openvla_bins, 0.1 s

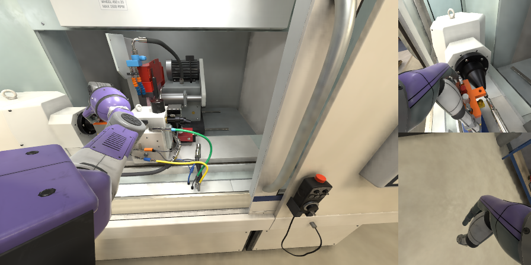R 331 838 197, -32 93 15, 90 25 34, 13, tips 14 27 125, 15 67 125, 6 43 74, -10 40 66. L -505 -60 699, -1 58 81, 100 -6 5, 70, tips 15 11 123, 15 -104 124, 7 -44 74, -10 -40 66. Base. Head 37 31. Camera 1457, 0 -85 -52

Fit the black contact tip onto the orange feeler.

128 128 128 128 128 128 34 128 128 128 128 128 128 128 128 128 128 128 128 128 125 122 128 128 128 185 128 128 128 128 128 128 128 128 128 128 128 128 128 128 128 128 128
